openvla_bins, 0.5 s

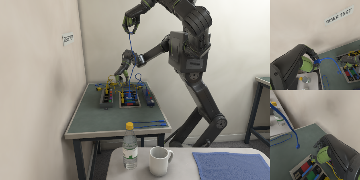R -75 -32 1199, 22 97 6, -81 22 -54, 16, tips 15 25 124, 16 68 125, 6 44 74, -10 40 66, -21 39 59. L -22 -308 947, -12 85 52, 97 -1 25, 12, tips 14 -31 125, 24 -58 126, 6 -60 125, -10 -43 56, -22 -42 51. Base. Camera 553, -1 -94 -35

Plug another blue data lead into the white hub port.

128 128 128 128 128 128 44 128 128 128 128 128 128 128 128 128 128 128 128 128 128 128 128 128 128 128 128 128 0 128 128 128 128 128 128 128 128 128 128 128 128 128 128 128 128 128 128
